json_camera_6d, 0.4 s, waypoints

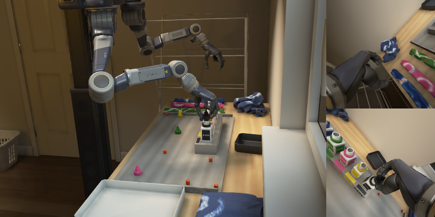R 177 28 1486, 6 95 32, 99 -9 8, 23, tips 14 27 124, 24 64 125, 6 66 125, -10 43 56, -22 42 51. L 291 -240 2083, 5 95 31, -88 -10 46, 60, tips 15 -9 124, 24 -84 125, 7 -84 125, -10 -40 66, -22 -39 60. Base. Camera 674, -5 -95 -32
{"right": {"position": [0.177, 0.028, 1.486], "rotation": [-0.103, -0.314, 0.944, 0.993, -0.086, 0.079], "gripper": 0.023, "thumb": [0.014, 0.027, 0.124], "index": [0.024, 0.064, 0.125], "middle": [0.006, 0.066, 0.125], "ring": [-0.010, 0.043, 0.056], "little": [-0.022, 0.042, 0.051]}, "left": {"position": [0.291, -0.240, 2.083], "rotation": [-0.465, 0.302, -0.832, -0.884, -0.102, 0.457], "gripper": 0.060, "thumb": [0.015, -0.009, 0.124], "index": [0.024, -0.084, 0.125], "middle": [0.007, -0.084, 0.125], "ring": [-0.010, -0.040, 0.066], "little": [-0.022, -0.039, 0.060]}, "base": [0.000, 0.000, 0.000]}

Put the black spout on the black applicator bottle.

{"right": {"position": [0.178, 0.031, 1.489], "rotation": [-0.102, -0.314, 0.944, 0.993, -0.087, 0.078], "gripper": 0.007, "thumb": [0.018, 0.056, 0.114], "index": [0.022, 0.049, 0.120], "middle": [0.006, 0.053, 0.119], "ring": [-0.010, 0.043, 0.056], "little": [-0.021, 0.041, 0.052]}, "left": {"position": [0.292, -0.240, 2.083], "rotation": [-0.465, 0.302, -0.832, -0.884, -0.102, 0.457], "gripper": 0.060, "thumb": [0.015, -0.009, 0.124], "index": [0.024, -0.084, 0.125], "middle": [0.007, -0.084, 0.125], "ring": [-0.010, -0.040, 0.066], "little": [-0.021, -0.039, 0.060]}, "base": [0.000, 0.000, 0.000]}
